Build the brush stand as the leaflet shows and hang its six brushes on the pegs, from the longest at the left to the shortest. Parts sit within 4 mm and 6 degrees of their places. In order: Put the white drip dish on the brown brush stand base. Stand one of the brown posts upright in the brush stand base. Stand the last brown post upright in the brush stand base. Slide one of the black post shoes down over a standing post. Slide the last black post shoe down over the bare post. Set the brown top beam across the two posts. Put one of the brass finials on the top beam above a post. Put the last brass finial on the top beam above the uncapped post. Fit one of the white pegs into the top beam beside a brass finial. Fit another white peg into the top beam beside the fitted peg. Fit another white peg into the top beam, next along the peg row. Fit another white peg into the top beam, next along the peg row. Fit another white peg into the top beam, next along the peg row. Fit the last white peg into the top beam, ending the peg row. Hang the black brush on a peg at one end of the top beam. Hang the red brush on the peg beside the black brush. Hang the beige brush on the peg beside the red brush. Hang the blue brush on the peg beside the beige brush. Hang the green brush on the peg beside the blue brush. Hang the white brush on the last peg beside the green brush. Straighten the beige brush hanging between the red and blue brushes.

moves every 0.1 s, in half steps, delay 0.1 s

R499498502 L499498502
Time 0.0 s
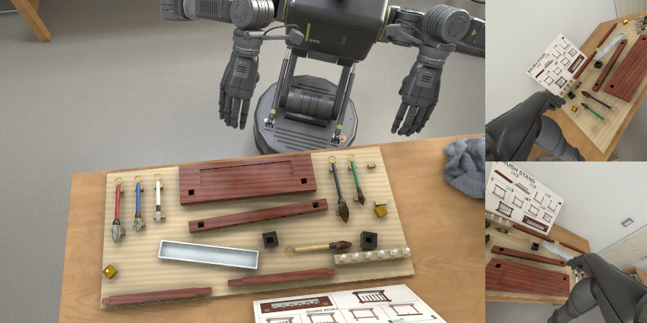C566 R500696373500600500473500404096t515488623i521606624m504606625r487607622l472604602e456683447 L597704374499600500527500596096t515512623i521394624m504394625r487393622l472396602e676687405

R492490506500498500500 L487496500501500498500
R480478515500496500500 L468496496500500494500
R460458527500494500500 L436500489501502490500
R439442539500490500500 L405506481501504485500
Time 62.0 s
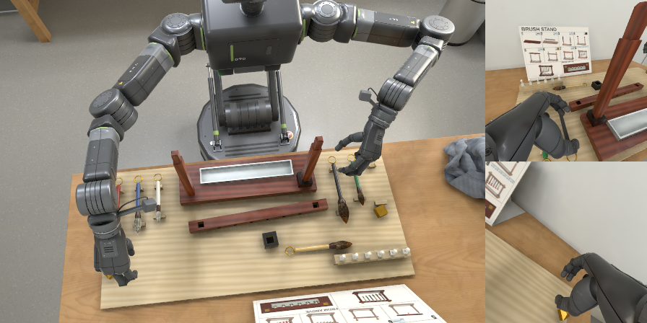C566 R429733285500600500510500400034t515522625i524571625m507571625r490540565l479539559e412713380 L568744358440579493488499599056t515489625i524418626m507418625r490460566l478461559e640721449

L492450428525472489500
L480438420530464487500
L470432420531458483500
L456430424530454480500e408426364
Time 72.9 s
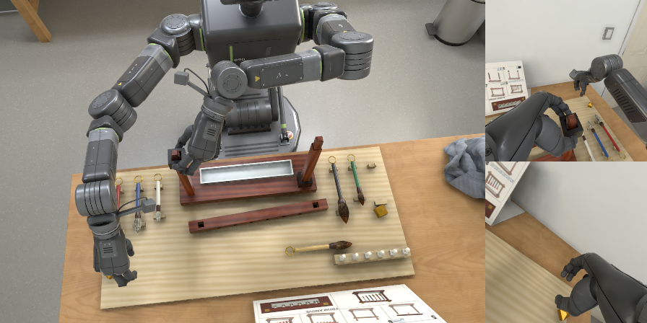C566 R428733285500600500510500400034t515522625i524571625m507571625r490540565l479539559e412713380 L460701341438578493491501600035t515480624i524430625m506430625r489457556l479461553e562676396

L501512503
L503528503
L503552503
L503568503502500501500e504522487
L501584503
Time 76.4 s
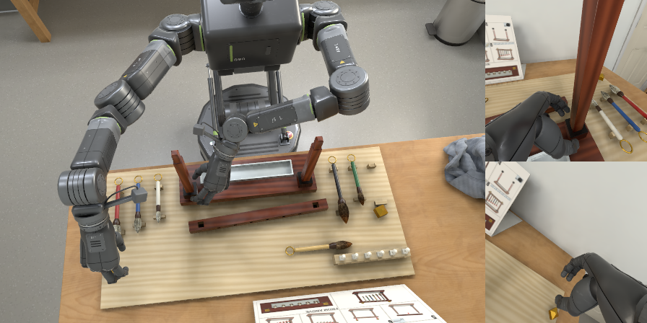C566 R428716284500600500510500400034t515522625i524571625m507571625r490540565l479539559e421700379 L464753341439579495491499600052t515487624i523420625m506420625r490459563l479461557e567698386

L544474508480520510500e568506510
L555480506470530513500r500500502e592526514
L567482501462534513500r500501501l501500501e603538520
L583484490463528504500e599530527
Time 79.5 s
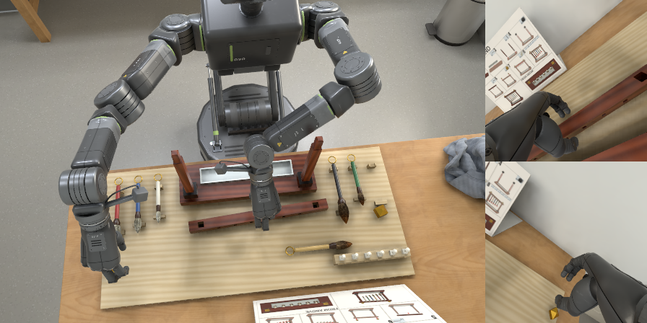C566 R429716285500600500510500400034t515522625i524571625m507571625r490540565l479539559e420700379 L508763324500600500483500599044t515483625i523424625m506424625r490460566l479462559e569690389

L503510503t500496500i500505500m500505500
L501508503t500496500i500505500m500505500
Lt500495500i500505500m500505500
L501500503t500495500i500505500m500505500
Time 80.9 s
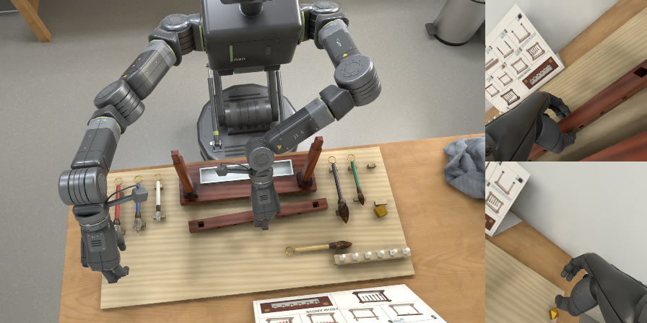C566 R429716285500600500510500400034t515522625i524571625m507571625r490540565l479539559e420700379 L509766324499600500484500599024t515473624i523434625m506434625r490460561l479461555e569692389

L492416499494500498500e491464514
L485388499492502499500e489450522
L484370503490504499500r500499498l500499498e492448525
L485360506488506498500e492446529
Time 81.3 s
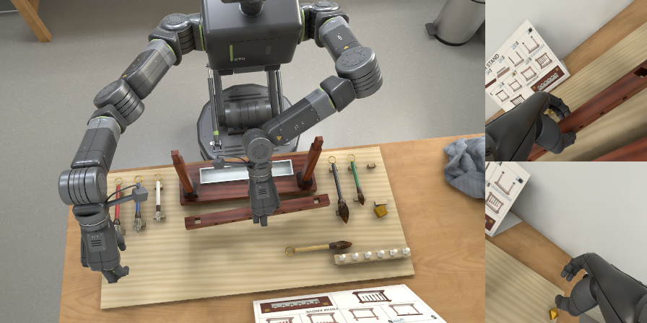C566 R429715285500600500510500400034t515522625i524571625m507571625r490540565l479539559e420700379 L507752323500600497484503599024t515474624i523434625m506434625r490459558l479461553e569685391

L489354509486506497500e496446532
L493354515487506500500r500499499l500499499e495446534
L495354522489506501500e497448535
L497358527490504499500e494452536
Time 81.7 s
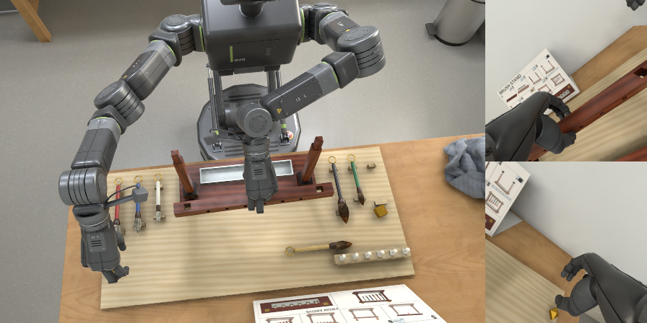C566 R429716285500600500510500400034t515522625i524571625m507571625r490540565l479539559e420701379 L504725324501599489488511599024t515474624i523434625m506434625r490458557l478459551e568673398

L499362535494504498500e492456535
L499366546500502500500e488458536
L496382558508502501500e485464533
L491406571516500501500e479470527
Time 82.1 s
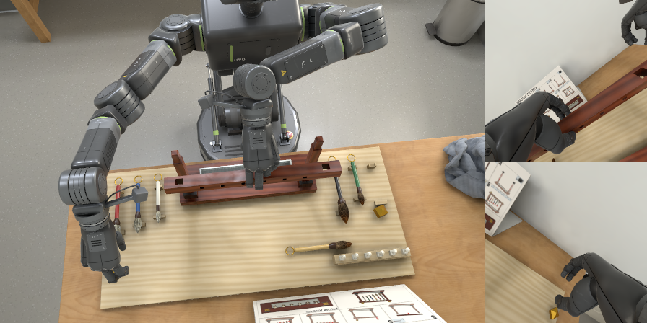C566 R429716285500600500510500400034t515522625i524571625m507571625r490540565l479539559e420700379 L504698330501599485490515598024t515474624i523434625m506434625r490458556l478459551e567664406

L487442570523500501500e477480520
L487472559520498503500e482490511
L491492539515498501500
L497498520
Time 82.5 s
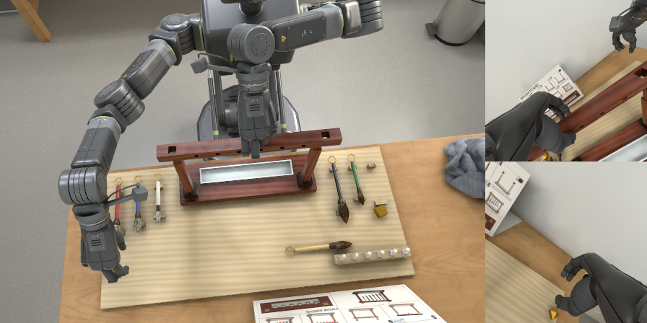C566 R429716285500600500510500400034t515522625i524571625m507571625r490540565l479539559e420700379 L501686343500600497490503599024t515474624i523434625m506434625r490458556l478459551e564659410

hold
hold
hold
hold
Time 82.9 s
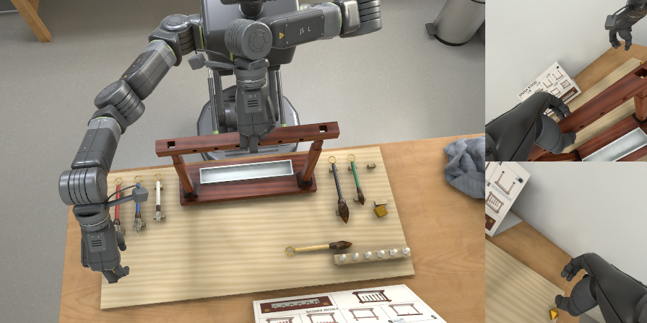C566 R429716285500600500510500400034t515522625i524571625m507571625r490540565l479539559e420700379 L501686345500600500490500599024t515474624i523434625m506434625r490458556l478459551e564659411

hold
Lt504475492m500512495r499499499l501501502
hold
Ll501501502
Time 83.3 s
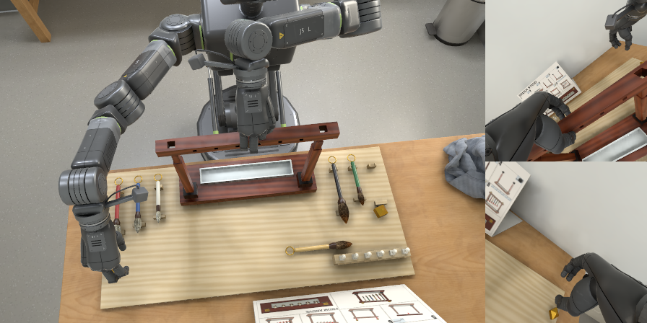C566 R429716285500600500510500400034t515522625i524571625m507571625r490540565l479539559e420700379 L501686345500600500490500599024t515474624i523434625m506434625r490458556l478459551e564659410

Lt503475491l501502502
hold
Lt502475491l502502502
hold
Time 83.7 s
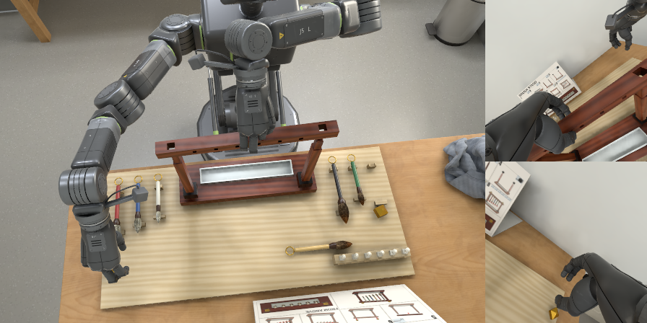C566 R429716285500600500510500400034t515522625i524571625m507571625r490540565l479539559e420700379 L501686345500600500490500599024t516474624i524434625m507434625r490457556l479461553e564659410

hold
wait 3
L503496505
hold
hold
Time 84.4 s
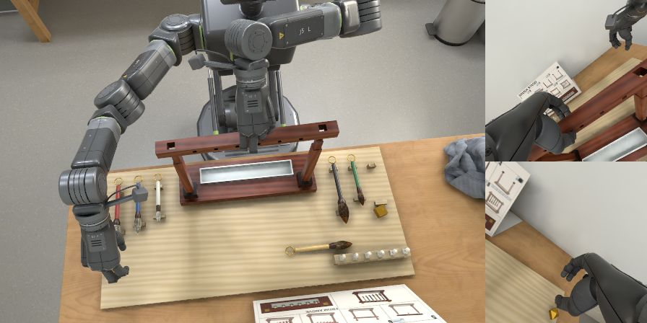C566 R429716285500600500510500400034t515522625i524571625m507571625r490540565l479539559e420700379 L501686345500600500490500599024t516473624i524434625m507434625r490457556l480462554e564659410

hold
hold
L503500503499502502500
L503506503499504504500
L504510501
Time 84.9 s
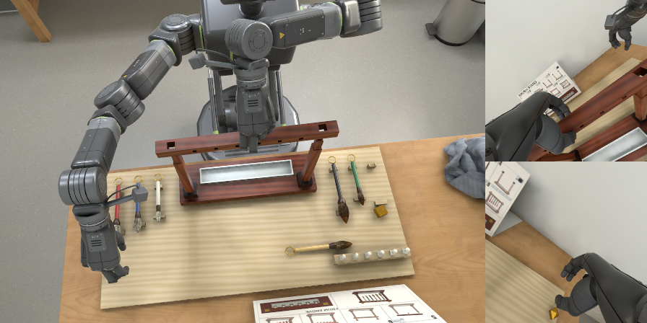C566 R429716285500600500510500400034t515522625i524571625m507571625r490540565l479539559e420700379 L501686345500600500491500600024t516473624i524434625m507434625r490457556l480462554e564659411

L504516501
L501552503
L501588503e525520483
L503576503
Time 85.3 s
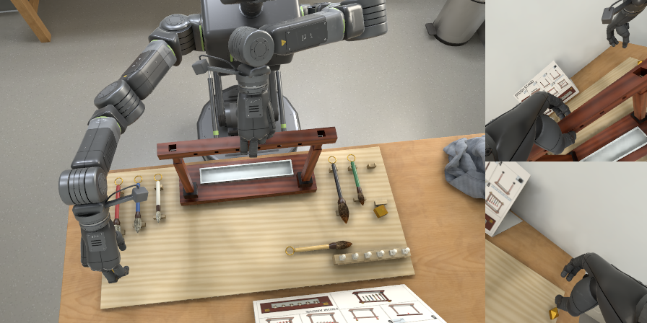C566 R429716285500600500510500400034t515522625i524571625m507571625r490540565l479539559e420700379 L501693345499600499492501600024t516473624i524434625m507434625r490457556l480462554e567660409

hold
L501496503
L501496503
hold
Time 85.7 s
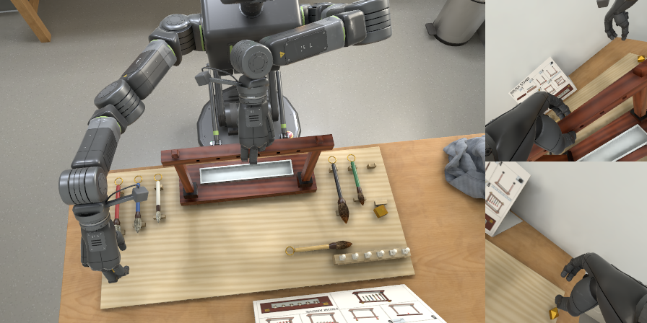C566 R429716285500600500510500400034t515522625i524571625m507571625r490540565l479539559e420700379 L501700345498600499491501600024t516474624i524434625m507434625r490457556l480462554e570662408

hold
hold
hold
R501498504500502500500 Lt502476492i498513496l499500500
R494506504500508500500t500494500i500505500m500506500 L503500503t501488497i499506498m500505498l499500500
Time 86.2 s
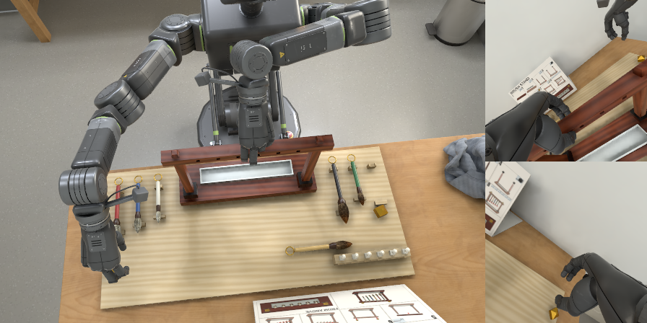C566 R429716285500600500510500400034t515522625i524571625m507571625r490540565l479539559e420700379 L501700345499600499491501600024t516474624i524434625m507434625r490457556l480462554e570662408

R484518503500518500500t500493500i500507500m500507500 Lt500501500i501500500m500500501l501500500
R470538503500532500500 Li500499500m500499500l501500500
R455556502500544500500 L501498503t500501500i500498500m500498500
R447574501500552500500 Lt500501500i499498500m500498499
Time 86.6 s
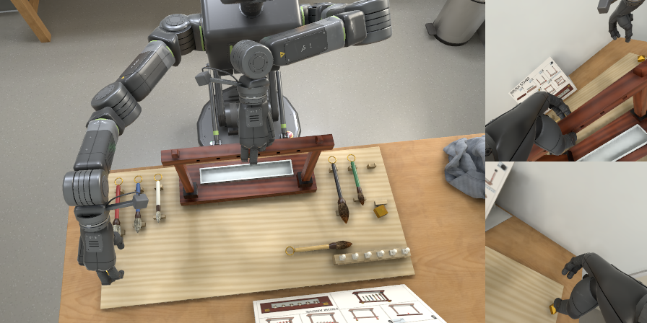C566 R424721285500600500495500400047t515516625i524578625m507578625r490540565l479539559e417703379 L501700345498600499491501600028t516476624i524433625m507433625r489457556l479462554e570662408

R442584502500556500500 L501494503t500503500i500497500m500497500
R442594502499556502500 L503490503t500507500i500493500m500493500r500501502l500499503
R444598503499554502500 L503482503t500505500r500502506
R451602503500550500500 L505470504r500501505l501500502
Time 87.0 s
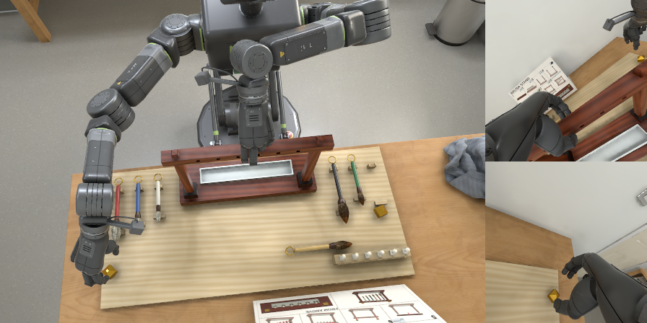C566 R413738284500600500459500409048t515515625i524578625m507578625r490540565l479539559e410713381 L501699345499600499492500600037t515480624i524427625m507428625r490458557l479462555e570662408

R458596501500544500500 L509458505r501503505l501500502
R470578503500534500500e506528496 L526450511501502498500r501502504
R482554503499522502500e508518496 L551446517501504496500
R492526504499512502500e505508497 L585444524501506496500r500500502l500499501
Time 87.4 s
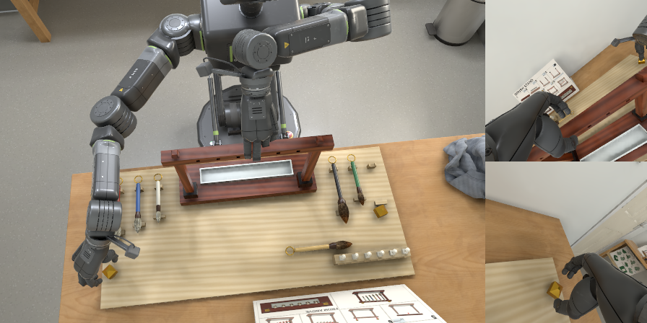C566 R405756284500600500436500423048t515515625i524578625m507578625r490540565l479539559e410721381 L504692346499600500492500600042t515482624i524425625m507425625r491461563l479462558e570661409

L611448528499508496500
L627454532501510496500r499499501l500499501e595502538
R501496503 L633460532501510496500r500499501e596506542
L635466530501508496500r500499501l500500501e595514544
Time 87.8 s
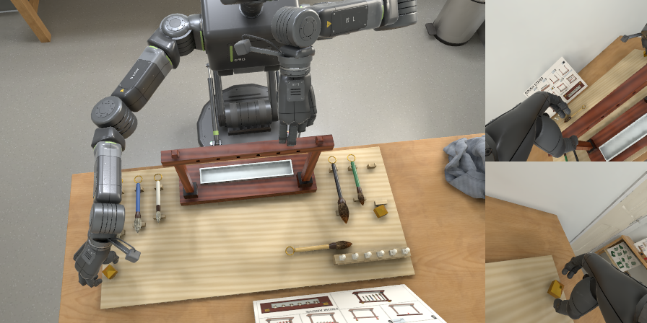C566 R404758284500600500434500425048t515515625i524578625m507578625r490540565l479539559e410722381 L525682351502600500498500600042t515482624i524425625m507425625r490460565l479461559e585660416

L640470530501508496500e591524543
L642472528503506499500e587528544
L640472528503506499500e580532544
L640472528502506501500e574534544
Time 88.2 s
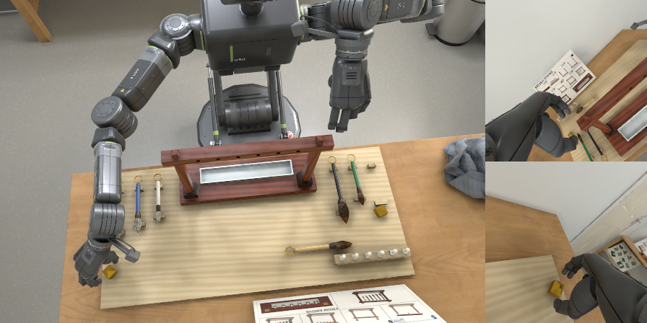C566 R404759284500600500434500425048t515515625i524578625m507578625r490540565l479539559e410722381 L552677356503600501503499600042t515482624i524425625m507425625r490460566l479461560e603663425

L639474527499506502500e566536543
L635476526501504504500e556536540
L623476522501504504500e542530531
L597478518e528520522
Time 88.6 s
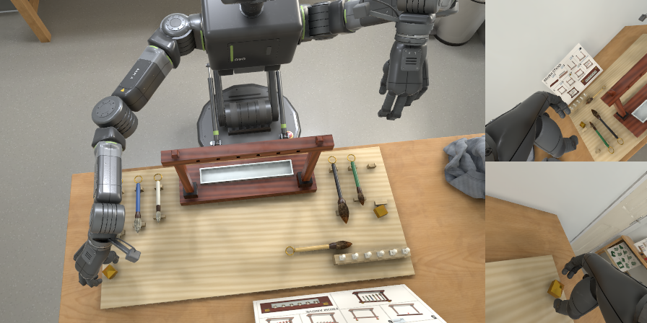C566 R404759284499600500434500425048t515515625i524578625m507578625r490540565l479539559e410722381 L578672361501600501506499600042t515482624i524425625m507425625r490460566l479461560e617670433

L567484514499502502500
L534490507
L511494504
hold
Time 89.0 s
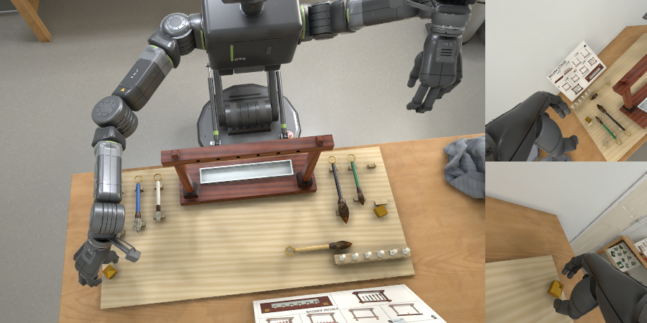C566 R404758285499600500434500425048t515515625i524578625m507578625r490540565l479539559e410722381 L590670363500600500508500600042t515482624i524425625m507425625r490460566l479461560e621673437

hold
hold
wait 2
L497498501
R499496502
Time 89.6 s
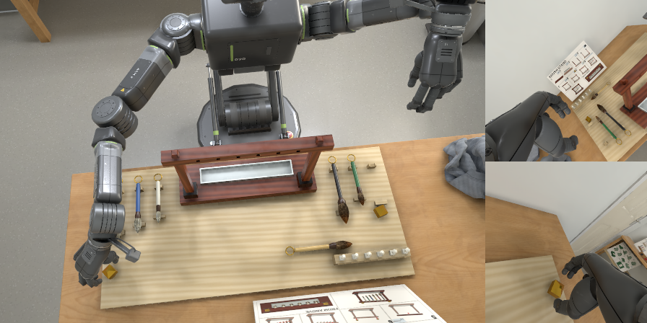C566 R404758284499600500434500425048t515515625i524578625m507578625r490540565l479539559e410722381 L590670363500600500508500600042t515482624i524425625m507425625r490460566l479461560e621673437

hold
hold
R499498502
hold
R499510502t500507500i500495500m500495500
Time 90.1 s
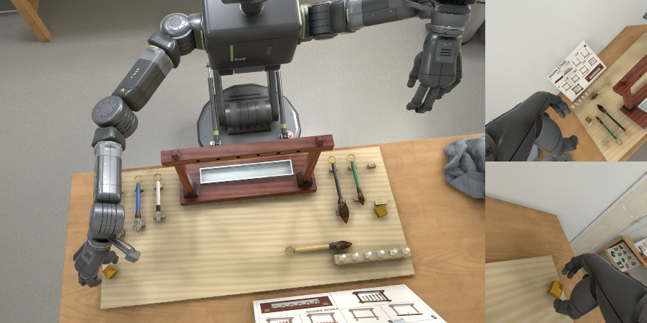C566 R404758284499600500434500425048t515515625i524578625m507578625r490540565l479539559e410722381 L590670362500600500508500600042t515482624i524425625m507425625r490460566l479461560e621673437

R499530502
R499542502t500507500i500495500m500495500
R499538502t500505500i500495500m500495500
R499522502499500497500t500505500i500495500m500495500
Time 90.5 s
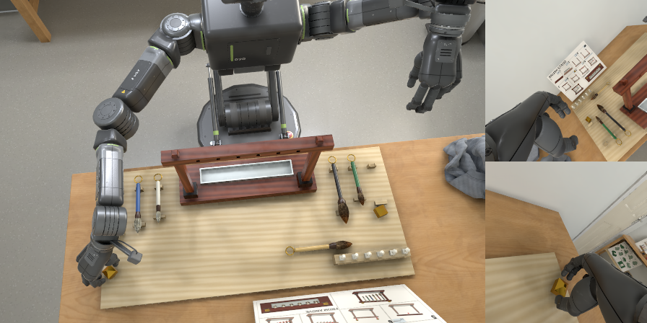C566 R404764284499600500434500425036t515522625i524573625m507573625r490540565l479539559e410724381 L590670362500600500508500600042t515482624i524425625m507425625r490460566l479461560e621673437

R501512503t500504500i500494500m500495500
Rt500505500i500494500m500495500
Rt500505500i500494500m500495500
Rt500501500i500499500m500499500
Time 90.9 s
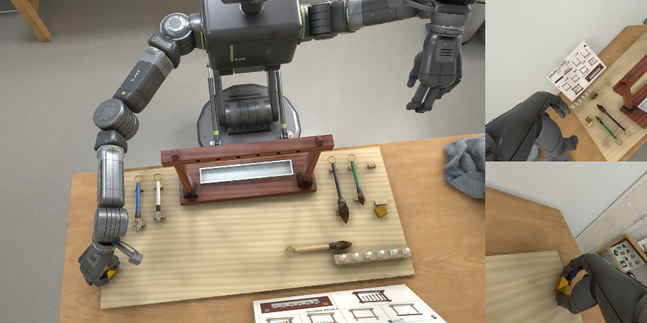C566 R404767284501600500434500425026t515527625i524567626m507567626r490540565l479539559e409726382 L590670362500600500508500600042t515482624i524425625m507425625r490460566l479461560e621673437

Rt500509497i499496498m499496498
Rt501518494i498492497m499493496r500500497l500500497
Rt502523493i498489497m499490496
Rt502521493r500500497
Rr500500497l501501498
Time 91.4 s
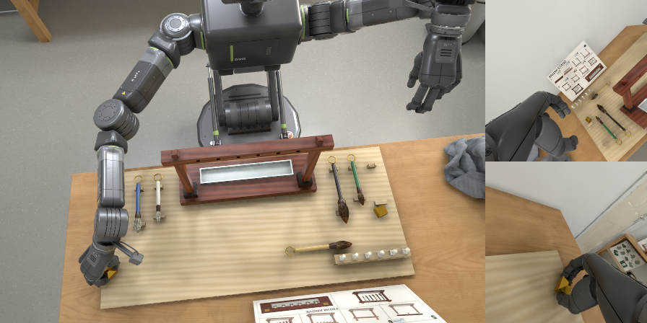C566 R404767284501600500434500425023t515528624i523566625m506566625r490540563l479539557e409726382 L590670362500600500508500600042t515482624i524425625m507425625r490460566l479461560e621673437

R499490504l501501498
R499480504i499489497r500500497l501501498
R503462505497494501500r500501497l500500498
R509444509494486504500
